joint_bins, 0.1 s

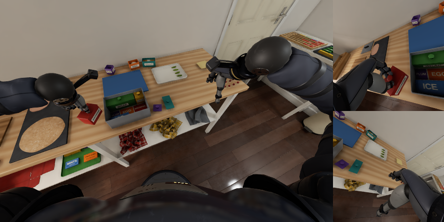R joints 76 60 -57 135 64 -97 67, 445 -210 249, 0 0 -100, 100 0 0, 96, tips 15 -12 123, 21 106 124, 4 106 125, -13 107 122, -28 104 102. L joints 115 71 -118 135 59 -96 113, 425 340 175, 0 -1 -100, -64 -77 1, 13, tips 15 -34 124, 24 -63 125, 6 -62 125, -10 -43 56, -22 -42 50. Torso joints 711. Base. Camera 122 -3 572, 57 -3 -82, -5 -100 0

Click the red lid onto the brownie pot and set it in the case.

128 128 128 128 128 128 128 255 128 128 128 128 128 128 128 128 128 128 128 128 128 128 128 132 125 134 126 134 132 114 1 128 128 128 128 128 128 128 128 128 128 128 128 128 128 128 128 128 128 128
